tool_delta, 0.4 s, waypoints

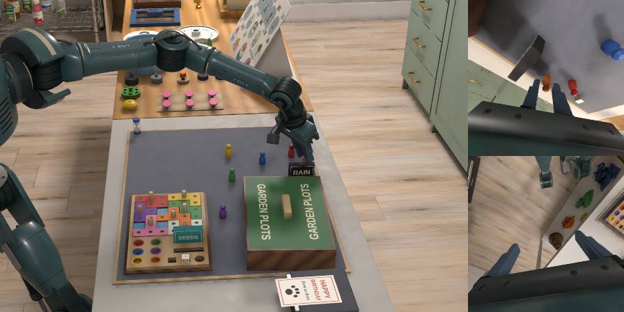R -463 710 960, 0 100 0, 64 0 77, 110. L 187 952 1550, 29 94 19, -57 0 82, 26. Base. Camera 993, 0 53 85, 100 0 0

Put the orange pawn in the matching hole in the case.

L503500508 B500500500
